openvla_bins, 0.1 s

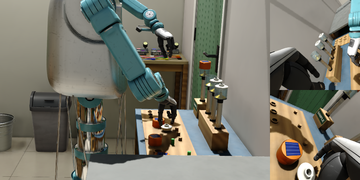R 141 138 1802, -3 96 26, 74 -15 65, 39, tips 15 10 124, 15 85 126, 7 44 74. L 157 -168 1972, 14 99 6, -62 4 78, 6, tips 15 -32 124, 16 -62 126, 6 -43 74. Base. Camera 1404, 3 -97 -26

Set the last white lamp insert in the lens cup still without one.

128 131 129 128 128 128 89 128 130 128 128 127 128 128 128 128 128 128 128 128 128 128 15 128 128 128 128 128 128 128 128 128 128 128 128
